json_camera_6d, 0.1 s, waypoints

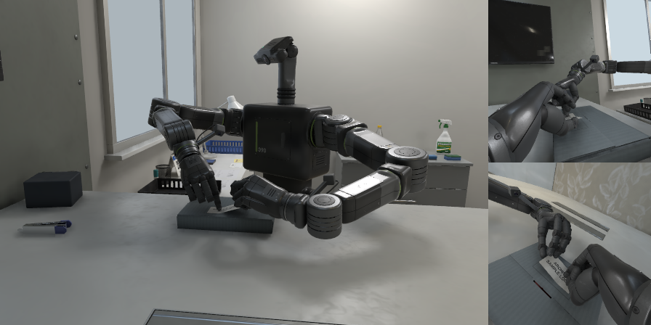R -64 104 932, 37 92 9, 19 2 -98, 0, tips 21 44 80, 17 48 125, 6 43 75, -10 40 66, -22 39 59. L 0 86 918, -47 32 82, 71 69 14, 17, tips 15 -30 124, 23 -62 125, 7 -62 126, -10 -40 66, -21 -39 59. Camera 346, 0 -98 -21
{"right": {"position": [-0.064, 0.104, 0.932], "rotation": [0.910, -0.380, 0.166, 0.186, 0.016, -0.982], "gripper": 0.000, "thumb": [0.021, 0.044, 0.080], "index": [0.017, 0.048, 0.125], "middle": [0.006, 0.043, 0.075], "ring": [-0.010, 0.040, 0.066], "little": [-0.022, 0.039, 0.059]}, "left": {"position": [0.000, 0.086, 0.918], "rotation": [0.525, -0.646, 0.554, 0.706, 0.694, 0.140], "gripper": 0.017, "thumb": [0.015, -0.030, 0.124], "index": [0.023, -0.062, 0.125], "middle": [0.007, -0.062, 0.126], "ring": [-0.010, -0.040, 0.066], "little": [-0.021, -0.039, 0.059]}}

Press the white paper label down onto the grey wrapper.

{"right": {"position": [-0.035, 0.094, 0.925], "rotation": [0.911, -0.378, 0.164, 0.188, 0.026, -0.982], "gripper": 0.000, "thumb": [0.021, 0.044, 0.080], "index": [0.017, 0.050, 0.125], "middle": [0.006, 0.043, 0.075], "ring": [-0.010, 0.040, 0.067], "little": [-0.022, 0.039, 0.060]}, "left": {"position": [0.059, 0.045, 0.899], "rotation": [0.525, -0.646, 0.553, 0.706, 0.694, 0.140], "gripper": 0.016, "thumb": [0.015, -0.031, 0.124], "index": [0.023, -0.062, 0.125], "middle": [0.006, -0.062, 0.125], "ring": [-0.010, -0.040, 0.066], "little": [-0.021, -0.040, 0.059]}}
